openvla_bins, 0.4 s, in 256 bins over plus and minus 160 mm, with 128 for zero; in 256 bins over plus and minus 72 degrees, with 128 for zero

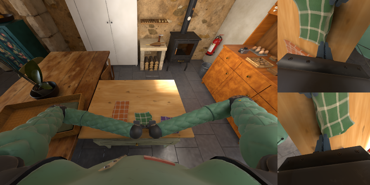R 99 286 808, -4 19 98, 0 -98 19, 2. L -13 285 803, 3 19 98, 0 98 -19, 3. Base. Head 0 50. Camera 1608, 0 -64 -77

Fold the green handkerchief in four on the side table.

128 129 128 129 128 128 4 128 129 128 128 128 128 0 128 128 128 128 128
